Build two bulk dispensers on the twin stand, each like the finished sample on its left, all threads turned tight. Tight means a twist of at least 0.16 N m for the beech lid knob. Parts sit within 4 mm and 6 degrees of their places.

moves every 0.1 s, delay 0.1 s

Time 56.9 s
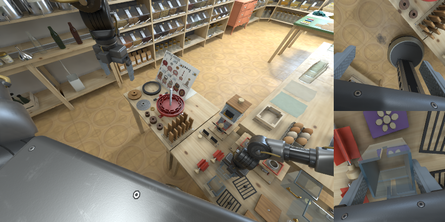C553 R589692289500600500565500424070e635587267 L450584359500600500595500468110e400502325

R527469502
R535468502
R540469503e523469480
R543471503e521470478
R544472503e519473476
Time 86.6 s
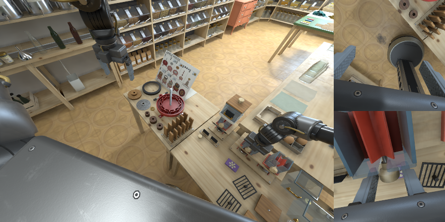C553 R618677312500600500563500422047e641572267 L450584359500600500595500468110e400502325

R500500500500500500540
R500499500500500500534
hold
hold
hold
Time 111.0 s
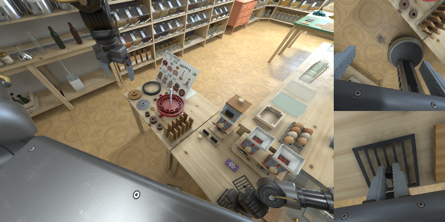C553 R586702250500600500563500422013e641598245 L450584359500600500595500468110e399502325

R524455515e519460503
R529455518e519457499
R531457520e518458493
R533459521e516460489
R535461522e514462486
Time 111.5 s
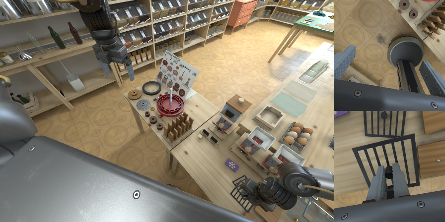C553 R598679259500600500563500422013e651578244 L450584359500600500595500468110e400502325

R536463523e512464485
R536464524e509467486
R538465525
R538467525
R539469526
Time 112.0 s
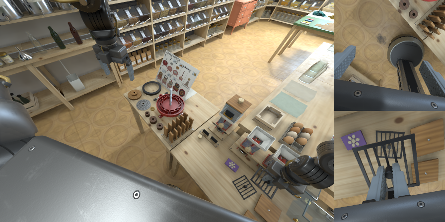C553 R618659271500600500563500422013e657559236 L450584359500600500595500468110e400502325

R541471527
R542474528
R543480528
R543486529
R538500524e497495515
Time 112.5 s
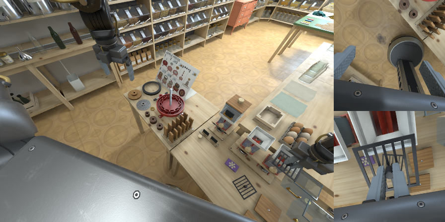C553 R640644286500600500563500422013e658551234 L450584359500600500595500468110e400502325

R529513519
R517519511
R506518504
R501511501
hold
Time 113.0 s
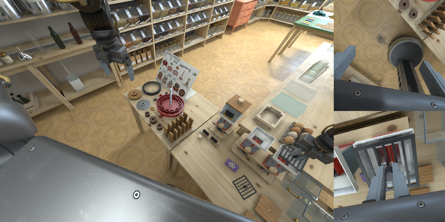C553 R652649295500600500563500422013e656552241 L450584358500600500595500468110e399502325

hold
hold
R499506500
R499512500
R499515499
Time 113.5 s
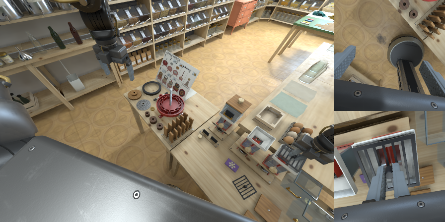C553 R652651295500600500563500422013e656553242 L450584359500600500595500468110e400502325

R500513499
R500508499
hold
hold
hold
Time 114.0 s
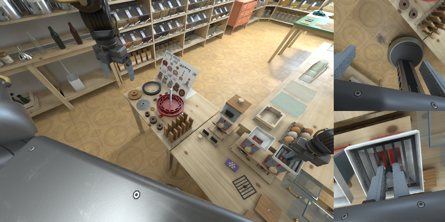C553 R652657294500600500563500422013e656556242 L450584359500600500595500468110e399502325

R500499501500500500540
R500500500500500500540
R500500500500500500540
R500500500500500500540
R500499500500500500528
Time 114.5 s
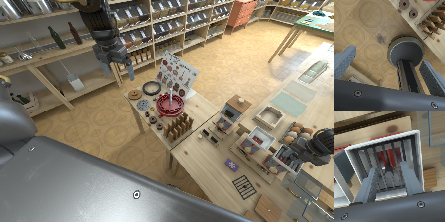C553 R652657295500600500563500422045e656556242 L450584359500600500595500468110e399502325

hold
hold
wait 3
R500493500
R499485500
R495480497
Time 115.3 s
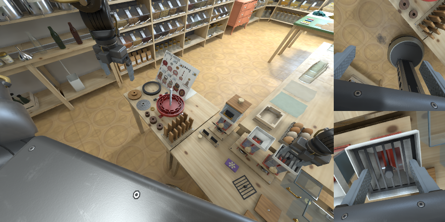C553 R652656295500600500563500422066e656556242 L450584359500600500595500468110e399502325

R488480492
R474488483
R462498475500499500500
R457510471
R457519472500498500500e501509495
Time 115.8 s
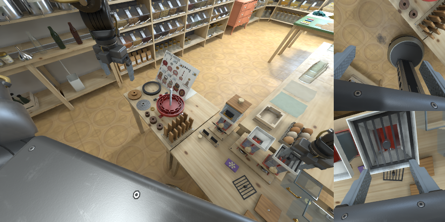C553 R642649288501600500564500423066e658553236 L450584359500600500595500468110e400502325

R460528474e499514502
R463535477500498501500e498519505
R468541480500498501500e496525508
R473545482500498501500e494528510
R480549486500498500500
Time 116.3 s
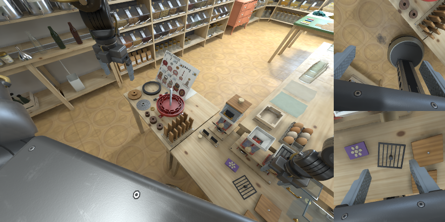C553 R622664275500600500566500425066e657562237 L450584359500600500595500468110e400502325

R485552489500498500500
R489550493
R494544496
R497533498
R499521499
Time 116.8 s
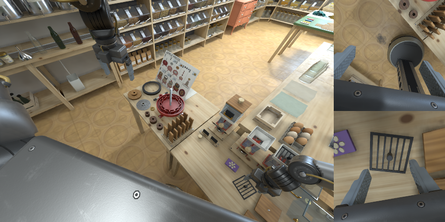C553 R614690269500600500568500427066e651579242 L450584359500600500595500468110e399502325

R500510500
hold
hold
hold
R500505499500499500484
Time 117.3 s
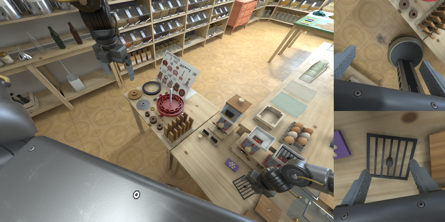C553 R614696269500600500568500427066e650583243 L450584359500600500595500468110e400502325

R499512499e496505505
R499518499
R500519501
R500517500
R500512500
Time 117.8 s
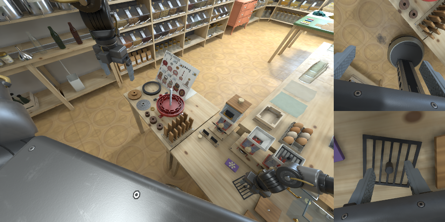C553 R614704269500600500569500427050e648587244 L450584359500600500595500468110e400502325

R500506500
hold
hold
R500500500500500500460
R500500500500500500460
R500500500500500500462
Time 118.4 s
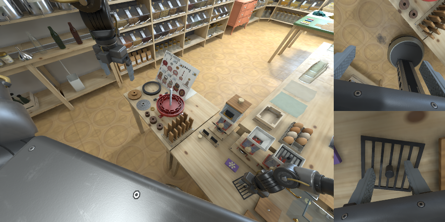C553 R614707269500600500569500427046e646589245 L450584359500600500595500468110e400502325

hold
hold
hold
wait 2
R500491500
R500479500
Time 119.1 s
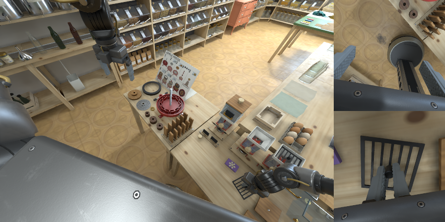C553 R614707269500600500569500427013e646589245 L450584359500600500595500468110e400502325

R501465501
R501454502500499500500
R501447505500497500500e513466496
R502446507499496500500e511465499
R504446511499495500500e508464502
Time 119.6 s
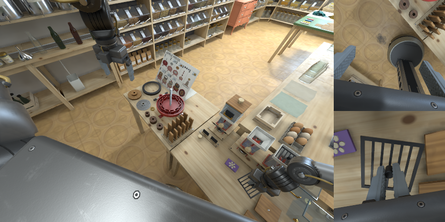C553 R614687271500600501570501429013e652576242 L450584359500600500595500468110e399502325

R505446515499494500500e505467503
R506448520499494500500e503469505
R508452525499493500500e501471508
R510456531499493500500e498473513
R512461538500493500500e496475516
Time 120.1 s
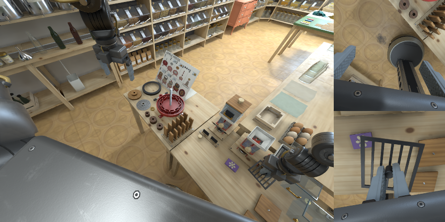C553 R617659280500600500577500437013e655559243 L450584359500600500595500468110e400502325

R514469544500494500500e493479521
R515477548500494500500e490484526
R517487551500495499500e487490531
R517496552500495499500
R515507548
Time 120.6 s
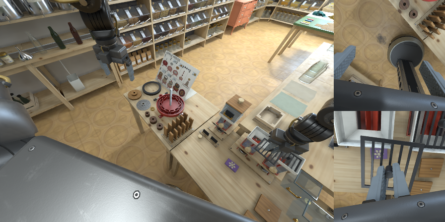C553 R624644303500600500584500446013e651549255 L450584359500600500595500468110e400502325

R513514540501498500500
R509516527
R505515514
R502509504
R501503500
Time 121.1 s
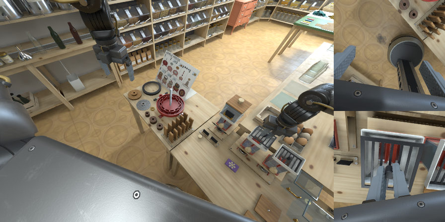C553 R630650321500600500586500449013e643553268 L450584358500600500595500468110e400502325

hold
hold
R500507499
R500513499
R500515499
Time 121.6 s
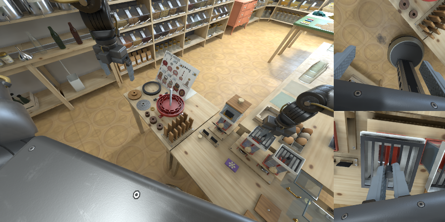C553 R630652322500600500586500449013e643554269 L450584359500600500595500468110e400502325

R500513500
R500508500
R500502500
hold
hold
R500500500500499500540
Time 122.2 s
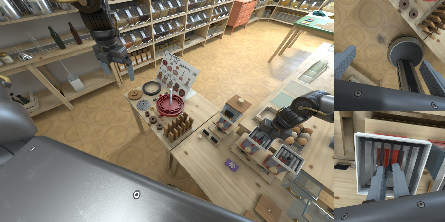C553 R630657321500600500586500449013e642558269 L450584359500600500595500468110e400502325

R500500500500499500540
R500500500500500500540
R500500500500500500540
R500500500500500500531
hold
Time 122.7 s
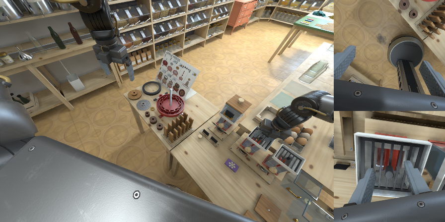C553 R630657322500600500586500450053e642558269 L450584359500600500595500468110e399502325

hold
hold
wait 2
R500492500
R500485499
R503480496
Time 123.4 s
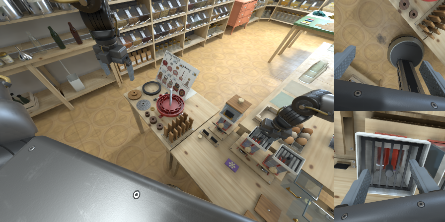C553 R630655322500600500586500450066e642557269 L450584359500600500595500468110e399502325

R508479491
R520478482500501500500
R529481472500503500500e518484469
R535485465499504500500
R537489463499505500500
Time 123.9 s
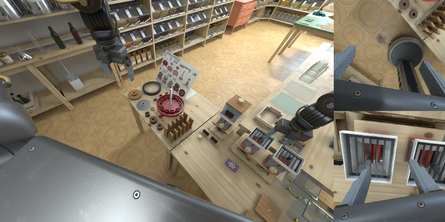C553 R640645312500600500585500447066e648550260 L450584359500600500595500468110e400503325

R538494462500507500500
R538497463500508500500
R537502463500508500500
R537506463500508500500
R537511464499508500500
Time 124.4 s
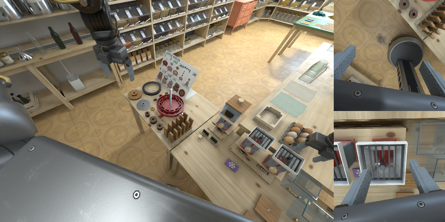C553 R660643293500600500577500436066e657549239 L450584359500600500595500468110e399503325

R536517465499508500500
R533524468500508500500
R530530471500508499500
R525537476500507499500
R520543481500505500500
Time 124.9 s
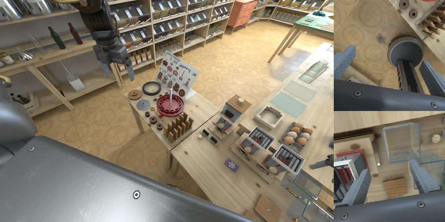C553 R678655275500600500567500426066e659554227 L450584359500600500595500468110e399503325

R513544488500503500500e497519509
R507540493501502499500e497518510
R503528497501501499500
R501518498
R499510500
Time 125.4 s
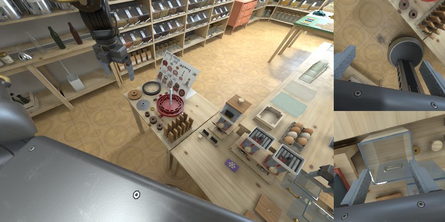C553 R683675270500600500563500423066e658564230 L450584359500600500595500468110e399502325

hold
R500500500
hold
R500500499500500500540
R500499500500500500540
R500499500500500500540
R500500500500500500540
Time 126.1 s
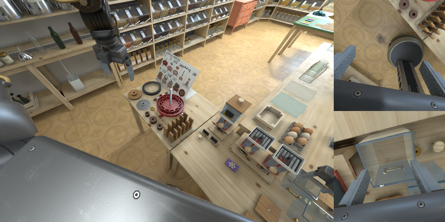C553 R683676270500600500563500423077e657565231 L450584359500600500595500468110e399502325

hold
hold
hold
R500506500
R499514499
